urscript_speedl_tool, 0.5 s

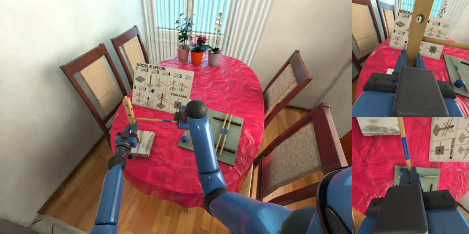R 16 564 535, -25 82 52, 10 -51 86, 8. L -219 616 564, 12 0 99, 99 0 -12, 23. Base. Head -14 45. Camera 782, 0 70 71, 100 0 0

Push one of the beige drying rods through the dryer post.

speedl(in_tool([0.091, 0.001, 0.030, 0.00, 0.00, 0.00]), a=5) # right
rq_move(254) # right
speedl(in_tool([0.000, 0.000, 0.000, 0.00, 0.00, 0.00]), a=5) # left
rq_move(255) # left
set_base([0.000, 0.000, 0.000])
set_head([0.00, 0.00])
